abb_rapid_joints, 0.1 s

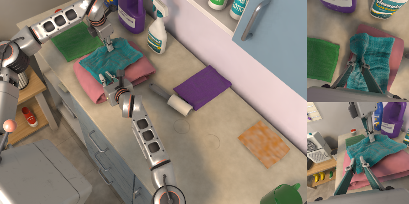R joints 117 -12 -86 62 -90 36 -17, 658 356 106, 20 88 -43, 98 -22 0, 15. L joints 137 44 -103 55 -116 110 -27, 776 486 99, 23 0 -97, -3 -100 0, 11. Torso joints 133. Camera 275 -239 1050, 41 34 -85, 73 -68 8
T_ROB_R: MoveAbsJ [117.1,-11.5,-85.9,61.5,-89.9,35.6,-17.1], vmax, fine, tool0;
T_ROB_R: g_MoveTo 14.9;
T_ROB_L: MoveAbsJ [136.9,43.9,-102.8,55.4,-115.9,109.9,-26.8], vmax, fine, tool0;
T_ROB_L: g_MoveTo 11.0;
Set_torso [133.1];

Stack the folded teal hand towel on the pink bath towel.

T_ROB_L: MoveAbsJ [137.1,44.2,-103.3,53.0,-115.8,110.2,-29.7], vmax, fine, tool0;
T_ROB_L: g_MoveTo 9.4;
